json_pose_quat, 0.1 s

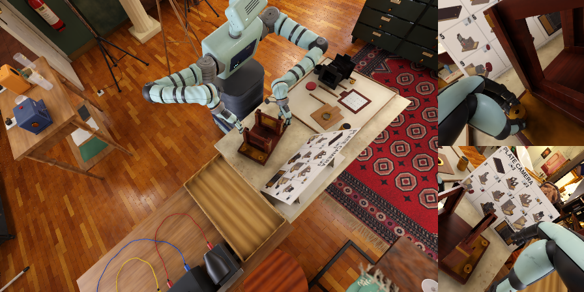R 458 -342 254, 0 0 -100, 99 17 0, 81, tips 13 -10 103, 18 89 104, 3 90 105. L 536 -83 39, -1 -31 -95, -100 2 0, 16, tips 13 -25 104, 21 -55 106, 5 -52 104. Base. Camera 867 -564 1037, -43 12 -89, 63 75 -20
{"right": {"position": [0.458, -0.342, 0.254], "rotation": [0.001, 0.643, 0.766, 0.000], "gripper": 0.081, "thumb": [0.013, -0.010, 0.103], "index": [0.018, 0.089, 0.104], "middle": [0.003, 0.090, 0.105]}, "left": {"position": [0.536, -0.083, 0.039], "rotation": [0.111, 0.692, -0.705, 0.108], "gripper": 0.016, "thumb": [0.013, -0.025, 0.104], "index": [0.021, -0.055, 0.106], "middle": [0.005, -0.052, 0.104]}, "base": [0.000, 0.000, 0.000]}

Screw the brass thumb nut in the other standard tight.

{"right": {"rotation": [0.000, 0.643, 0.766, 0.001]}, "left": {"position": [0.537, -0.084, 0.040], "rotation": [0.117, 0.653, -0.741, 0.104], "gripper": 0.001, "thumb": [0.015, -0.048, 0.095], "index": [0.018, -0.039, 0.100], "middle": [0.005, -0.046, 0.102]}}
